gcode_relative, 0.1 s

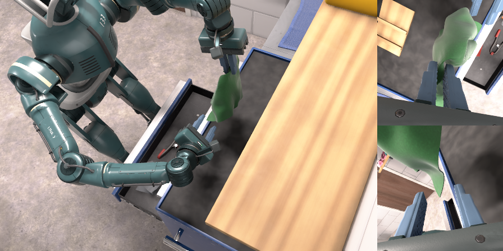R 566 -69 478, -15 92 -36, 79 -11 -60, 39. L 598 30 647, 21 -4 -98, -97 -17 -20, 10. Base. Camera 886 -516 1417, -34 38 -86, 86 49 -12

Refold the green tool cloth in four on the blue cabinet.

T1 G91 G1 X-0.4 Y4.7 Z-1.9 A0.0 B0.2 C0.1 S39.1
T2 G91 G1 X0.0 Y0.0 Z0.0 A0.0 B0.0 C0.0 S5.5
